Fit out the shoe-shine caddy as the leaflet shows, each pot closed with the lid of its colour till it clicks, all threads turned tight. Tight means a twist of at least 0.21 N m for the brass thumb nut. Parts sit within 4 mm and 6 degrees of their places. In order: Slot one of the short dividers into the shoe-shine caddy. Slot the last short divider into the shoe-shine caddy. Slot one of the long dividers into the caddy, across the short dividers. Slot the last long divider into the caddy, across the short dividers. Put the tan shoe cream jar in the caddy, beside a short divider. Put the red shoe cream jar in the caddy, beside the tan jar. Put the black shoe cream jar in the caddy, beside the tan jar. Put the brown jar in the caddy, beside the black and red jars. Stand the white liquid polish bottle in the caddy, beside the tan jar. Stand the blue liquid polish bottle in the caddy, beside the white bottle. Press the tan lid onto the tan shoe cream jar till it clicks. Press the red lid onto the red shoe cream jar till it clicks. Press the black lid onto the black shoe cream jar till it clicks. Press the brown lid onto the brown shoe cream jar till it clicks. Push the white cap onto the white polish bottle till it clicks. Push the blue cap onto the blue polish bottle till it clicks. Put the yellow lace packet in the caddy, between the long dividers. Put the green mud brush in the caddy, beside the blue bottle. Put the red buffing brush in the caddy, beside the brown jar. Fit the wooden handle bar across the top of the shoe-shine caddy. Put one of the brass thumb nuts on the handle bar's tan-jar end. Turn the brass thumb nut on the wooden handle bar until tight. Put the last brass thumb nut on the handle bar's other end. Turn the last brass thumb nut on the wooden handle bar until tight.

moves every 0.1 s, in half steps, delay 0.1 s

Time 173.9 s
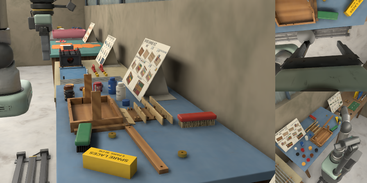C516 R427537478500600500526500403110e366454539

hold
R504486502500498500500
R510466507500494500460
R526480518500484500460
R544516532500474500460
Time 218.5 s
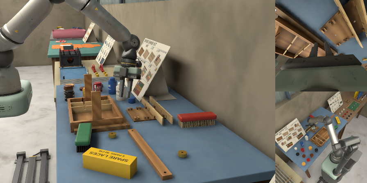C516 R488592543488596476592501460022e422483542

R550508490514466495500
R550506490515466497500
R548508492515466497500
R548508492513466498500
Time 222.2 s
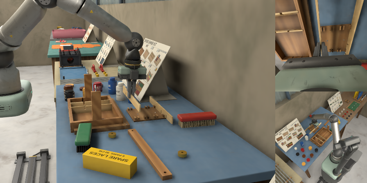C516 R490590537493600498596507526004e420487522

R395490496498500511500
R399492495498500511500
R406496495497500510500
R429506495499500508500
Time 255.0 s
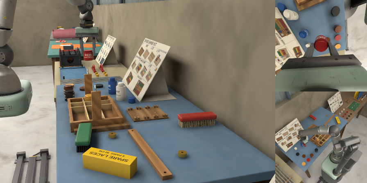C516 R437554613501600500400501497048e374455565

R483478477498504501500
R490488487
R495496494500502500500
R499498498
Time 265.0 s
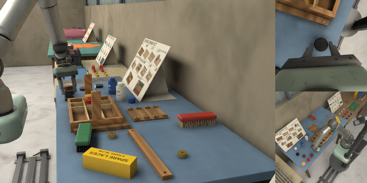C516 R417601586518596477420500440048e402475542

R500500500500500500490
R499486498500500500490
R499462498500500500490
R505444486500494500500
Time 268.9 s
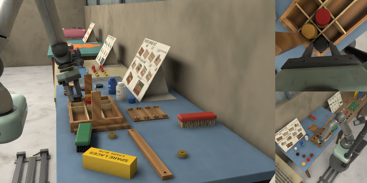C516 R432598556527596488461500408056e401463521

hold
R500486500
R500460500
R500434500
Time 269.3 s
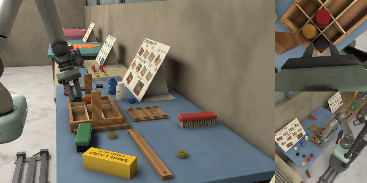C516 R432596556527596489461500408052e400462521

R500412500
R500400500
R500398500
R500400503
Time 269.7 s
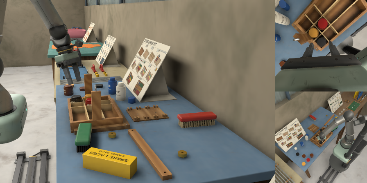C516 R432576556527596489461500408052e388456508

R499400506498500501500
R492418523501500504512
R480454554503500508500
R471498576503500510500
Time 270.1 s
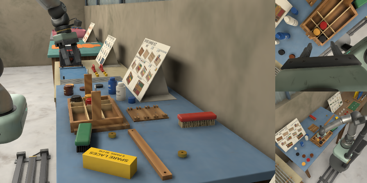C516 R430557560525596490461500408064e376453499

R469538580504500512500
R470560577504500512500
R470566577506500511500
R470566577506500511500e566532563
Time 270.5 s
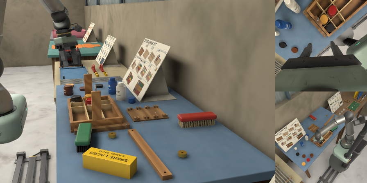C516 R423565577516598492461499408064e387456509

R470564577506500511500
R473564577506500511500
R470564577506500511500
R470562574507500510500
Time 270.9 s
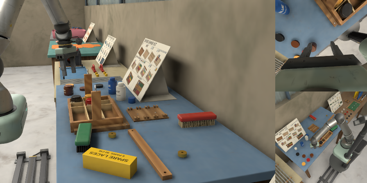C516 R417580594508600495461499408064e400464524

R474560569506500508500
R479548555506500508500
R486532538
R491518524502500503500
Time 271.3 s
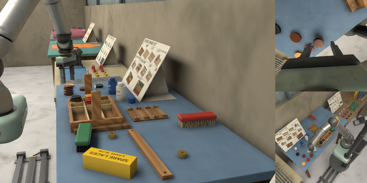C516 R411591608501600499461499408064e407474538

R495510514
R499504506
R498502501
hold
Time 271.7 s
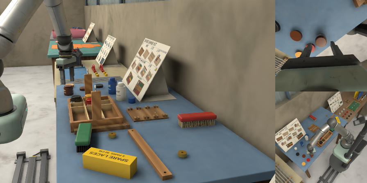C516 R410593610500600499461500408064e408476541

hold
hold
R500518500
R500534500
R500534500
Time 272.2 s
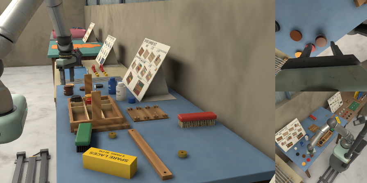C516 R410595610500600499461500408064e408477542

R502524499e513512508
R500516500e512510503
R501510502501500502500e504504502
hold
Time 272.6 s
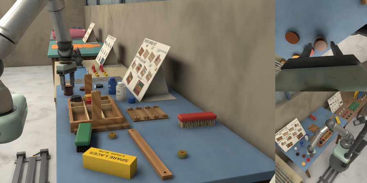C516 R410601610500600499461499408064e410480545

hold
hold
R502500499500500500460
R502500499500500500460
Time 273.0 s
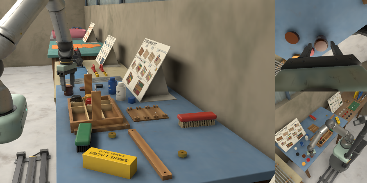C516 R410601610500600500461500408059e410480545

R500500500500500500460
R500500500500500500490
R499484498500500500490
R501458494500500500490
R510446473500502500500
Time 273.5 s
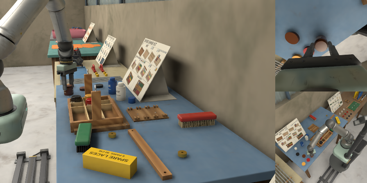C516 R410600610500600500461500408048e410480544

R522452436500504500500
R532462409500504500500
R535466402500504500500e492454419
R536468404498506501500
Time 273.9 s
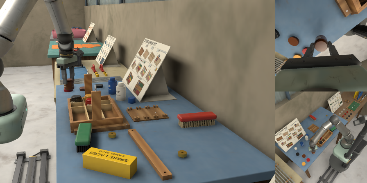C516 R415590598500600500459500409048e407470531

R536468401498506501500
R535466402500506500500
R535466402
R536468404497504500500
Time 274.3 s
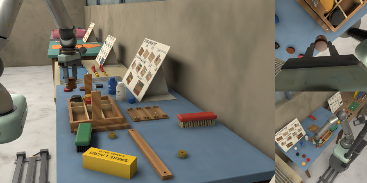C516 R423582576500600501455501411048e402461514

R535468402497506500500
R535468402498506501500
R536470401500506500500
R531498417
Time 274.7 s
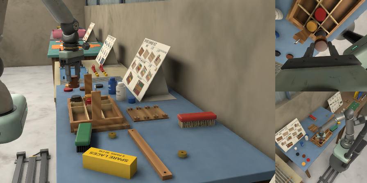C516 R431575554500600500452500412048e391455501

R519544449498502501500
R511566474498502501500
R504556492
R499534498
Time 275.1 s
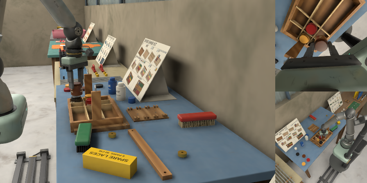C516 R436582542499600500450500413048e393456499

R500518500
R500508500
hold
hold
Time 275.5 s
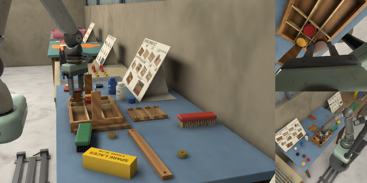C516 R435587541500600500450500413048e398457501

R500500500
hold
hold
R500516500
R498532501
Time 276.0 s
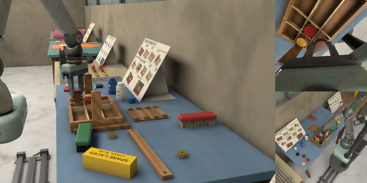C516 R436588541500600500450500414048e398457501

R498538501e537516510
R500536500499500498500e536516511
R500530500
R498522501
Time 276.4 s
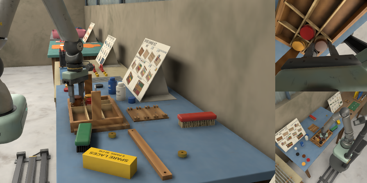C516 R435596541500600499450500414048e406460503

R500516500
R502510499
hold
hold
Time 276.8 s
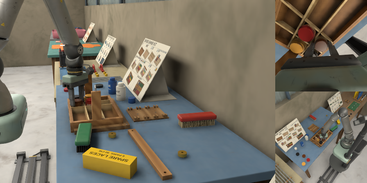C516 R435599542500600500450500413048e409462505

R500502500500500500510
R500502500500500500505
hold
hold
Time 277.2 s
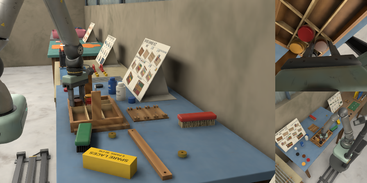C516 R435599541500600500450500414053e409462505

R500484500
R500456500
R508430507
R519414519
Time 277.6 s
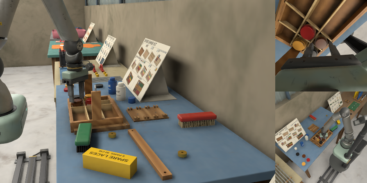C516 R435593542500600500450500414053e405460503

R536422538500500500493
R554444557
R570470570
R574492577
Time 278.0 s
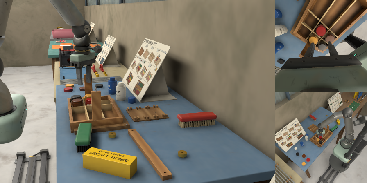C516 R445578552500600500450500414046e399457501

R575502579
R575504579
R574504577
R574504577e567552540
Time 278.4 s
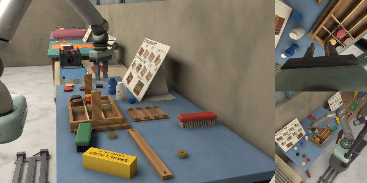C516 R462578569500600499450499414046e415466509

R574504577
R571506572
R554514557
R532524533
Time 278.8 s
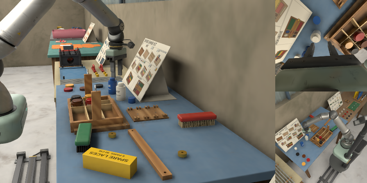C516 R477579585500600499450499414046e428478519

R513524515
R504516505
R500508500
R499504498
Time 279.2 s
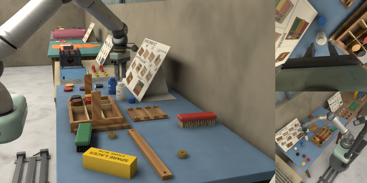C516 R480583588500600500450500414046e432483523

hold
hold
hold
R500518500
R500534500
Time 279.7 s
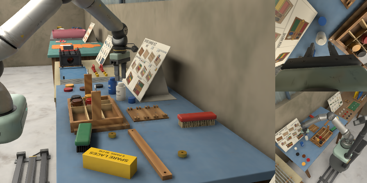C516 R480583588500600500450500414046e432483523

R500536500
R500524500
R500516500
R500510500
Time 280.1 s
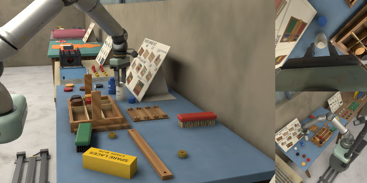C516 R480590588500600500450500414046e434486525

R500504500
hold
hold
R500500500500500500460
R500500500500500500460
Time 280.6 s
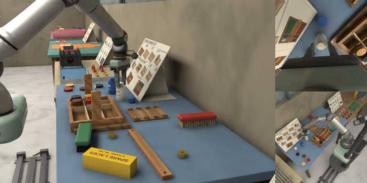C516 R480592588500600500450500414046e434486525

R500500500500500500469
hold
R500486500
R499460498
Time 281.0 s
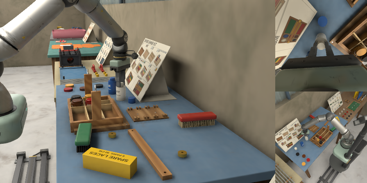C516 R480592588500600500450500414027e434486525

R492438489
R477426472
R462440451e462444451
R446470433e457446445
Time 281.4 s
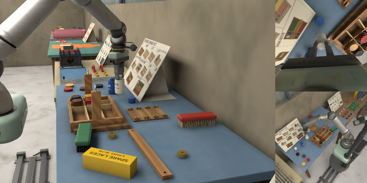C516 R478580585501600500450500414027e429479521

R441496424
R442504428
R453506443
R467506459
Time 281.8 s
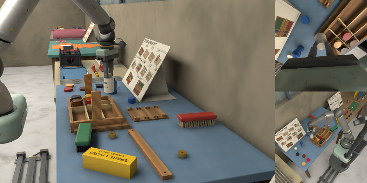C516 R466576570501600500450500414027e419468510

R481504477
R490502487
R495500494
hold
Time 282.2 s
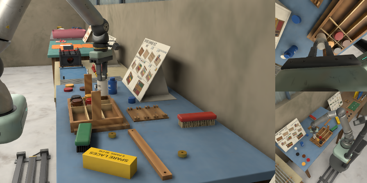C516 R460578563500600500450500414027e414465507

hold
hold
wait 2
R498516501
R500532503
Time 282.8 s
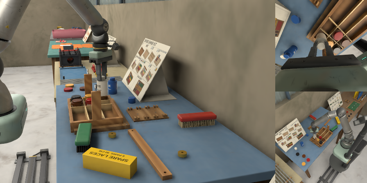C516 R460578563500600500450500414027e414465507

R501538502
R500534500
R499530498
R500524500
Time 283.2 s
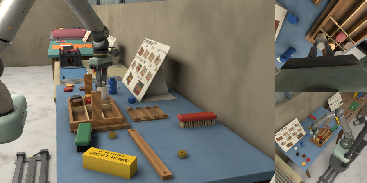C516 R460585563500600500450500414027e418468509

R500516500
R500508500
hold
hold
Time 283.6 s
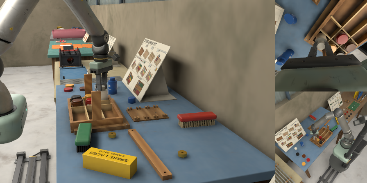C516 R460589563500600500450500413027e420469510

R500502500498500501510
R500502500498500501507
R500502500500500500500
hold
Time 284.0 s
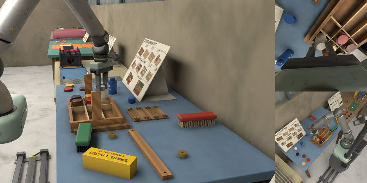C516 R460589563500600499450499413034e420469511

R500486500
R500460500
R502436509500500500512
R505422524
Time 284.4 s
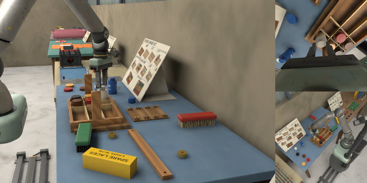C516 R460583563500600499450500414034e418468509

R508442548
R510484577e528524531
R514516596
R516524603
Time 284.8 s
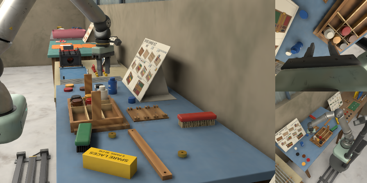C516 R462575577500600499450499413046e417468512

R515522601
R515524601
R515524598
R513522592
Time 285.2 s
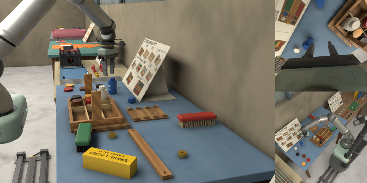C516 R465580599500600499450499414046e426479527

R511516576
R508512551
R505508531
R503504518
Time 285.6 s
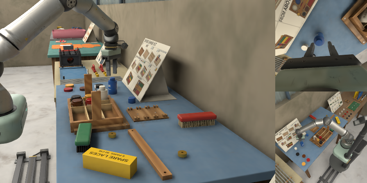C516 R468583614500600499450499414046e429491539

R502500509
hold
hold
hold
R500518500
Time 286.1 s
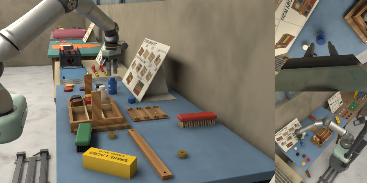C516 R468584615500600499450499413046e429492541

R500536500
R500536500
R500524500
R500514500
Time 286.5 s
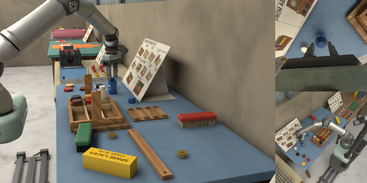C516 R468590615500600499450499413046e430494542

R500510500e509506496
Re508504494
hold
hold
